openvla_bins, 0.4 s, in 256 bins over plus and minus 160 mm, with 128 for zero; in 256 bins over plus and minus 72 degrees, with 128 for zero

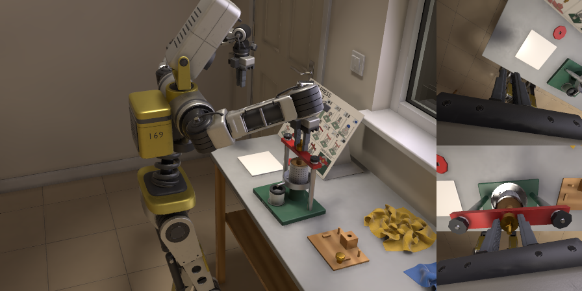R 291 -1 1733, 1 88 48, 53 40 -74, 31. L 93 -255 2020, 0 88 48, 61 38 -70, 12. Base. Camera 1074, -1 -88 -48

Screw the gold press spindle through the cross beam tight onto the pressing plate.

128 128 128 129 200 168 0 128 128 128 128 128 128 29 128 128 128
